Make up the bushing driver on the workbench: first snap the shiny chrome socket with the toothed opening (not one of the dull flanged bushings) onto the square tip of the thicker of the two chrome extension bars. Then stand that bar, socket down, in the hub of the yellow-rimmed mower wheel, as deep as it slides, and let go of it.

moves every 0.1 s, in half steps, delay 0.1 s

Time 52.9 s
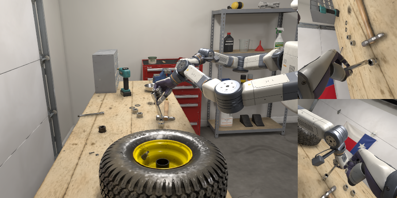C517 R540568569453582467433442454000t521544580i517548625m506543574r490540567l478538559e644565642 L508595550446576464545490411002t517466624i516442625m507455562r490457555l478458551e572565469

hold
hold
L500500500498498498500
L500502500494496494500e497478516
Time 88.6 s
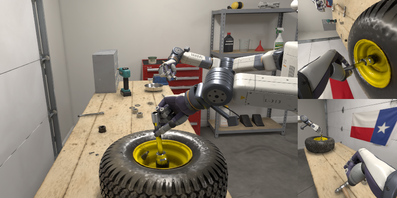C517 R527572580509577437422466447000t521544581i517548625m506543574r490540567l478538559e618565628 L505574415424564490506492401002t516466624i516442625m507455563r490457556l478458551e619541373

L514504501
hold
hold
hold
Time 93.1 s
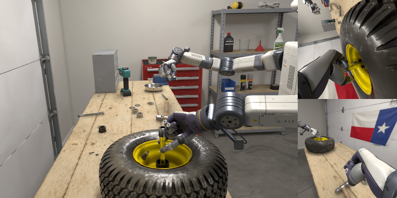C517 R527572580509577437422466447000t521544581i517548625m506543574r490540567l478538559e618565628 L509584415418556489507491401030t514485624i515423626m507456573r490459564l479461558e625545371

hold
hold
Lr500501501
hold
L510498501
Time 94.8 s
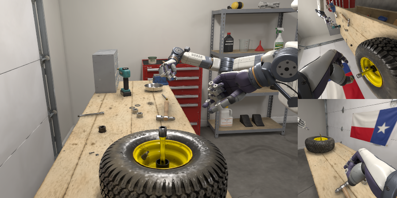C517 R527572580509577437422466447000t521544581i517548625m506543574r490540567l478538559e618565628 L542557419418556489507491401030t514485624i515423626m507456574r490460566l479461559e652547366

hold
hold
hold
hold
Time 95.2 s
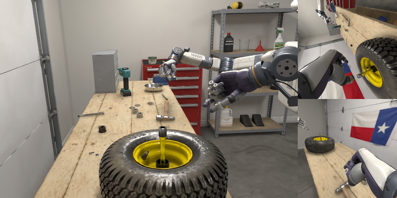C517 R527572580509577437422466447000t521544581i517548625m506543574r490540567l478538559e618565628 L542557419418556489507491401030t514485624i515423626m507456574r490460566l479461559e652547366

hold
hold
hold
hold
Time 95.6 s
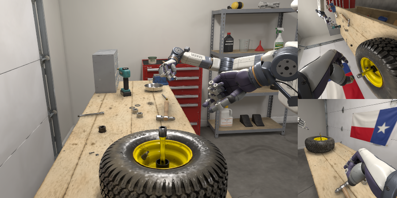C517 R527572580509577437422466447000t521544581i517548625m506543574r490540567l478538559e618565628 L542557419418556489507491401030t514485624i515423626m507456574r490460566l479461559e652547366

hold
hold
hold
hold
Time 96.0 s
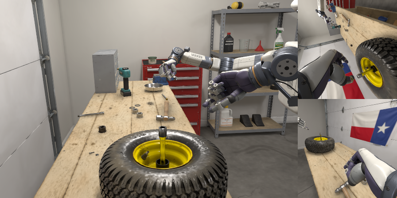C517 R527572580509577437422466447000t521544581i517548625m506543574r490540567l478538559e618565628 L542557419418556489507491401030t514485624i515423626m507456574r490460566l479461559e652547366

done
